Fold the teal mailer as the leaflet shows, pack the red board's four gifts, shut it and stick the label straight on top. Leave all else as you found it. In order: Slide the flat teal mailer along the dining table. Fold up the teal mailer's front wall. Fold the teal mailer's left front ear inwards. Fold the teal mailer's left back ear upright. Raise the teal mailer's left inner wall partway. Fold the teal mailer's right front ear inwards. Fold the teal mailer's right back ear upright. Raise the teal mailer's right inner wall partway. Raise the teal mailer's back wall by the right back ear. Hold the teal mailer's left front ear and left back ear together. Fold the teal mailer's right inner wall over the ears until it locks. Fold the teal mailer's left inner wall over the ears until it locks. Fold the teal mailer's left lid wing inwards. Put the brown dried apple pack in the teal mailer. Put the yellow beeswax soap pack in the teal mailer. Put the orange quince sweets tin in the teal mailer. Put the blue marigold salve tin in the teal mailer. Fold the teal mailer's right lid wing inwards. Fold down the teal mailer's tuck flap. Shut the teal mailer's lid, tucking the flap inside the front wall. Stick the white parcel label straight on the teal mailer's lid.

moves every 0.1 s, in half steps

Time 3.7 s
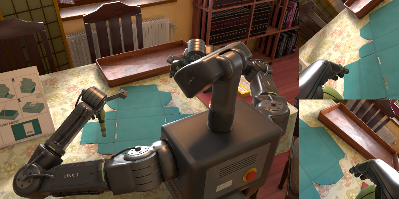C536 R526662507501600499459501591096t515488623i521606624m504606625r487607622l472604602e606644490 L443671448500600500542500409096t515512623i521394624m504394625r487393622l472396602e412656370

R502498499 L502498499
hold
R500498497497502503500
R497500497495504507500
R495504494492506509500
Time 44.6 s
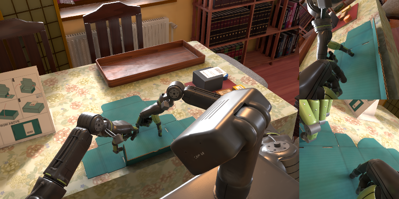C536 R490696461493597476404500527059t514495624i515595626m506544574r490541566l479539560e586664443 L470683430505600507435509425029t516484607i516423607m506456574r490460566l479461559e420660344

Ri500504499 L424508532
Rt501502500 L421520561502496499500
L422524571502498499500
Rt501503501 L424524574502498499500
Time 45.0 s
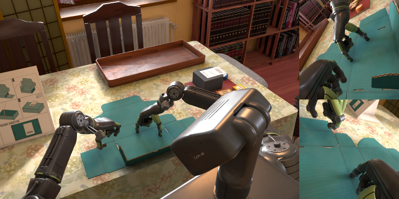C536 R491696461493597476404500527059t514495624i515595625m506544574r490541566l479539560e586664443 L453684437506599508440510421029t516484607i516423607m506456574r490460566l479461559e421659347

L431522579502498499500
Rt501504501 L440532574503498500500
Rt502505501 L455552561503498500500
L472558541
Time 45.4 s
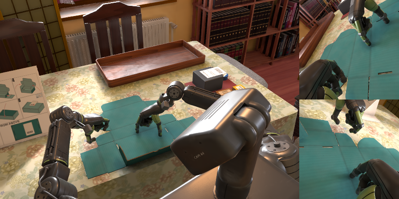C536 R491696461494597476404500527059t514496624i515595625m506544574r490541566l479539560e586664443 L438693454508599509441512420029t516484607i516423607m506456574r490460566l479461559e431657360

Rt502505501 L487548519
Rt501506501 L497532505
hold
Rt502507501 L500504500
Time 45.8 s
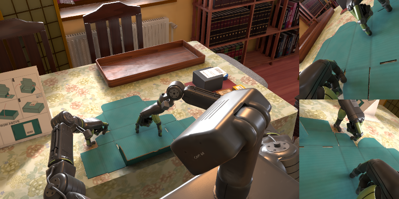C536 R491696461494597475404501527059t514496624i516596625m506544574r490541566l479539560e586664443 L437699456507599510441512420029t516484607i516423607m506456574r490460566l479461559e434659363

hold
Rt502507501i499503500
Rt502508501 L504504502t500499500
Ri499502500 L511504504
L518504505
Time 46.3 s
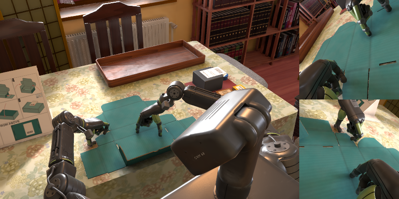C536 R491696461494597475404501527058t514497624i515596626m506544574r490541566l479539560e586664443 L438699457507599510441512420029t515483607i516423607m506456574r490460566l479461559e434659363

L517502507
Ri499502499 L518502508t502500500
hold
Rt503508501 L514498507t504498499
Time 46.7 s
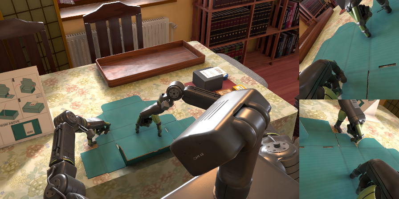C536 R491696461494597476404500527057t515497624i515595626m506544574r490541566l479539560e586664443 L439699457506599509441511420031t513485607i516423607m506456574r490460566l479461559e435659363

L512492508
Rt502508501 L514482507t505497498
L517474507503500497500t506496498
Rt500506501 L517478507
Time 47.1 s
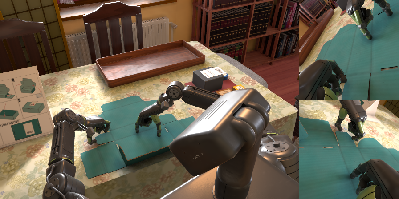C536 R490696461494597475404501527054t517500625i515595625m506544574r490541566l479539560e586664443 L439696457507599510441512420031t513486608i516423607m506456574r490460566l479461559e434658363

L517488507t507495497e497492500
hold
Rt498503500 Lt507495497
Ri501504499 L518498508502500496500
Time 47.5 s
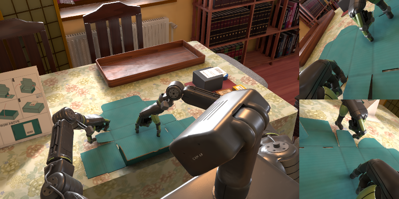C536 R490696461494597475404501527053t517501625i514594625m506544574r490541566l479539560e586664443 L439695457507599510441512420030t514484607i516423607m506456574r490460566l479461559e433657362

Rt497502500 Lt507496497
hold
Ri501505500
R505532496t496501500 L521496508
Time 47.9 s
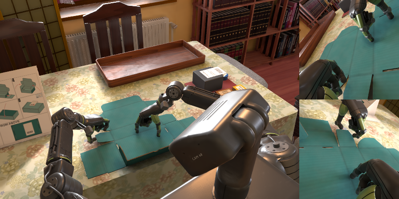C536 R490696461494597475404501527054t517500625i514594625m506544574r490541566l479539560e586664443 L438695457507599511441513420028t515483607i516423607m506456574r490460566l479461559e433657362

R503532497 L522488510503498495500t507497498
L525480510506498492500
R503532497t495501500 L529478512508500491500
Rt495501500i502507499 L533476513509500486500
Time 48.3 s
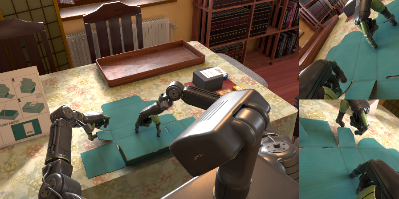C536 R490696461494597475404501527055t516499624i515596626m506544574r490541566l479539560e586664443 L440690457511598514442518421027t516481606i516423607m506456574r490460566l479461559e432657362

Rt495501500 L536474516511500479500t506499499
Ri501503499 L539480517510500481500t505501499
Ri500501499 L541486517t504503500
Rt495501500 L546490519500498497500t502504501
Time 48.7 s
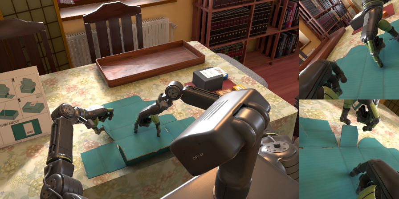C536 R490696461495597475404502527058t516499624i516599625m506544574r490541566l479539560e585663443 L447683461522595520444529422024t519479605i516423607m506456574r490460566l479461559e433658362

Ri499499500 L547494520t501506501
Rt494501500i499498501 L548500522t500506501
Ri499497501 L547506520498500504500t499506501
Ri499496501 L541512520495494510500t498504500
